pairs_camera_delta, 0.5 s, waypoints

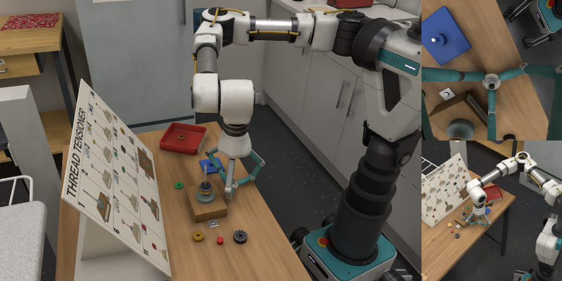R 58 141 939, 0 81 58, 74 39 -54, 26, tips 0 -20 166, 17 10 166, -17 10 166. Camera 640, 1 -81 -58

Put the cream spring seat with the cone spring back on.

position x=-11 y=-106 z=-90 grip=-15 thumb thumb_x=+0 thumb_y=+6 thumb_z=-3 index index_x=-7 index_y=-5 index_z=-3 middle middle_x=+7 middle_y=-4 middle_z=-3
